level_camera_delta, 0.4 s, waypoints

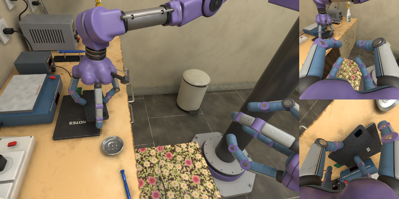R -166 454 462, -14 99 -5, -93 -15 -34, 56, tips 0 -38 178, 115 0 177, 0 38 179, -115 0 177. L 249 306 260, -52 28 81, 49 -68 55, 68, tips 0 44 179, 43 0 179, 0 -44 179, -43 0 179. Camera 1264, 5 68 73, 100 -8 0

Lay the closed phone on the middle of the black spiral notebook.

R496521496499500501484t500516493m500476489r500500500 L500500500499500499501t500500500i500500500m500500500r500500500
